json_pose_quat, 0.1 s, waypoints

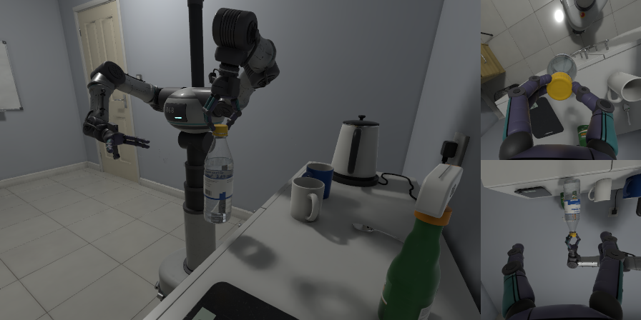R 375 97 166, 8 98 -18, -100 8 0, 83, tips 0 -50 96, 8 49 97, -8 49 97. L 350 379 245, -4 -22 -97, -87 49 -8, 22, tips 0 17 95, 8 -15 95, -8 -18 96. Camera 719 645 307, -83 -49 -29, -51 86 2
{"right": {"position": [0.375, 0.097, 0.166], "rotation": [0.473, -0.520, 0.564, 0.434], "gripper": 0.083, "thumb": [0.000, -0.050, 0.096], "index": [0.008, 0.049, 0.097], "middle": [-0.008, 0.049, 0.097]}, "left": {"position": [0.350, 0.379, 0.245], "rotation": [0.074, 0.497, -0.860, 0.087], "gripper": 0.022, "thumb": [0.000, 0.017, 0.095], "index": [0.008, -0.015, 0.095], "middle": [-0.008, -0.018, 0.096]}}

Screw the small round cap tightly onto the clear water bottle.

{"left": {"position": [0.335, 0.448, 0.243], "rotation": [0.025, 0.831, -0.545, 0.110], "gripper": 0.007, "thumb": [0.000, -0.017, 0.070], "index": [0.008, 0.011, 0.081], "middle": [-0.008, 0.012, 0.080]}}
